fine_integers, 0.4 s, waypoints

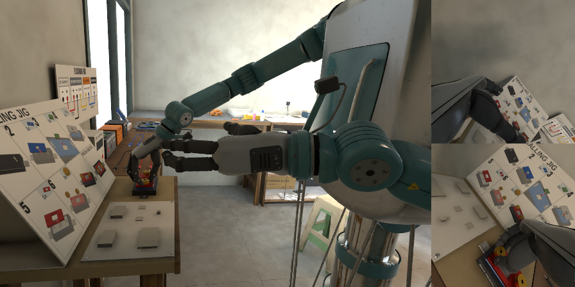R 551 -229 40, 0 0 -100, 92 39 0, 16, tips 11 31 123, 25 60 125, 6 63 125. L 382 103 257, 60 -80 -1, -78 -59 21, 96, tips 15 12 123, 21 -106 124, 4 -106 125. Camera 374 492 347, -4 -97 -25, -100 2 6
55086,-22893,4041,17316,26198,49,1553,1122,3138,12341,2523,6042,12507,624,6340,12481,38245,10298,25736,17005,-6378,15143,9600,1515,1194,12311,2122,-10563,12425,405,-10616,12530

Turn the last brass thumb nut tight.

55109,-22908,4035,21181,23196,56,47,2320,6138,11041,2136,4613,11972,539,4767,11710,38234,10277,25736,17000,-6386,15136,9600,1514,1192,12312,2123,-10561,12426,405,-10614,12531
